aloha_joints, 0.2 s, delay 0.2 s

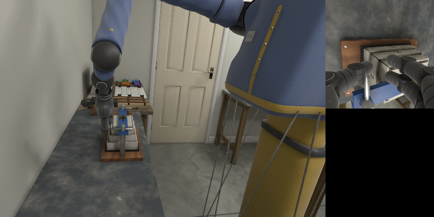R joints 105 4 -137 99 -73 10 -92, 708 -138 168, -3 -50 -87, -2 -87 50, 19, tips 0 -22 176, 15 20 178, -15 20 178. Torso joints 897. Camera 671 725 551, -22 -92 -33, -97 20 9
[1.833, 0.075, -2.389, 1.724, -1.281, 0.168, -1.602, 0.13, 0.000, -0.022, 0.176, 0.015, 0.020, 0.178, -0.015, 0.020, 0.178, 0.897]

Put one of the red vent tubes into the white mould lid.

[1.835, 0.077, -2.385, 1.737, -1.283, 0.166, -1.592, 0.13, 0.000, -0.021, 0.176, 0.015, 0.020, 0.178, -0.015, 0.020, 0.178, 0.897]
